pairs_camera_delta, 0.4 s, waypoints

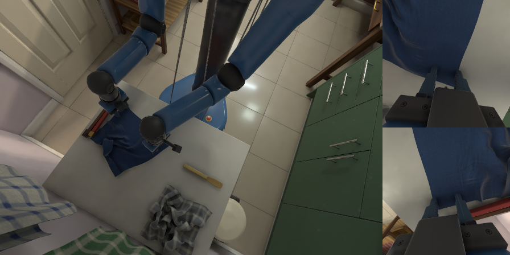R -303 -74 761, -8 29 95, -63 72 -28, 40. L -134 69 731, -8 30 95, 64 -72 28, 41. Base. Camera 1521, 8 -30 -95

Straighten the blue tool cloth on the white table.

R: position x=+0 y=+1 z=+4 rotation rx=+0.1 ry=+0.0 rz=+0.0 grip=-10 | L: position x=+0 y=+1 z=+4 grip=-10 | base forward=+0 left=+0 turn_left=+0.0
